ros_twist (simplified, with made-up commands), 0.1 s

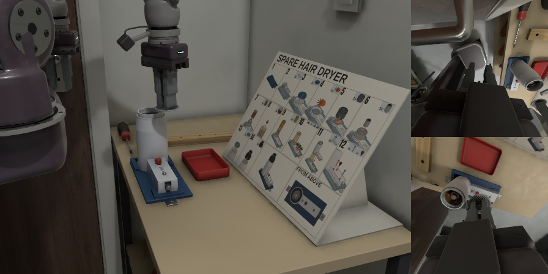R 407 36 189, 1 -1 -100, 23 -97 1, 13. L 252 267 200, 0 0 -100, 86 -51 0, 23. Base. Camera -19 -718 429, 54 77 -35, 82 -57 0

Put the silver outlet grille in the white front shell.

right_twist: {linear: {x: 0.002, y: 0.203, z: 0.053}, angular: {x: 0.00, y: 0.00, z: 0.00}}
right_gripper: {position: 0.000}
left_twist: {linear: {x: 0.000, y: 0.000, z: 0.000}, angular: {x: 0.00, y: 0.00, z: 0.00}}
left_gripper: {position: 0.023}
cmd_vel: {linear: {x: 0.000, y: 0.000}, angular: {z: 0.00}}
